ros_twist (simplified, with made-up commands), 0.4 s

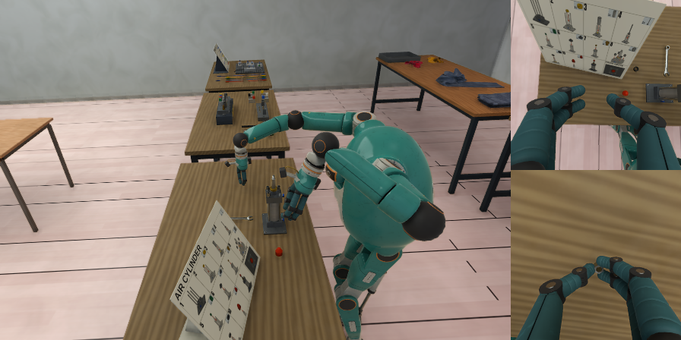R 591 -147 58, 1 -2 -100, 40 -92 2, 1, tips 0 -9 145, 12 9 146, -12 9 147. L 332 422 336, 42 8 -91, 16 -99 -2, 30, tips 0 24 146, 12 -23 147, -12 -23 147. Base. Camera 286 1203 940, 15 -85 -51, -99 -15 -3

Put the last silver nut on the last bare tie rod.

right_twist: {linear: {x: -0.052, y: 0.066, z: 0.129}, angular: {x: 0.03, y: -0.11, z: -0.04}}
right_gripper: {position: 0.000}
right_thumb: {thumb_x: 0.000, thumb_y: 0.000, thumb_z: 0.000}
right_index: {index_x: 0.000, index_y: 0.000, index_z: 0.000}
right_middle: {middle_x: 0.000, middle_y: 0.000, middle_z: 0.000}
left_twist: {linear: {x: 0.000, y: 0.000, z: 0.000}, angular: {x: 0.00, y: 0.00, z: 0.00}}
left_gripper: {position: 0.030}
left_thumb: {thumb_x: 0.000, thumb_y: 0.000, thumb_z: 0.000}
left_index: {index_x: 0.000, index_y: 0.000, index_z: 0.000}
left_middle: {middle_x: 0.000, middle_y: 0.000, middle_z: 0.000}
cmd_vel: {linear: {x: 0.000, y: 0.000}, angular: {z: 0.000}}
